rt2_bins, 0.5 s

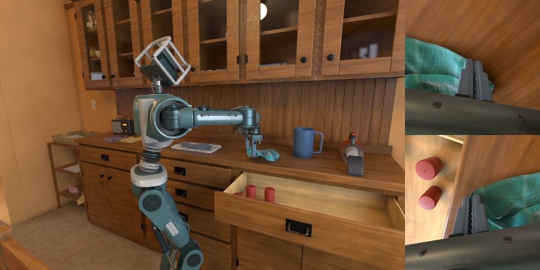R 539 -55 232, 0 0 -100, 30 95 0, 2. L 594 115 229, 0 0 -100, 31 95 0, 2. Base. Camera -118 -1133 599, 30 93 -20, 95 -31 -3

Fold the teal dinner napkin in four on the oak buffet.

0 102 125 164 128 128 144 247 92 127 164 128 129 142 248 128 128 128
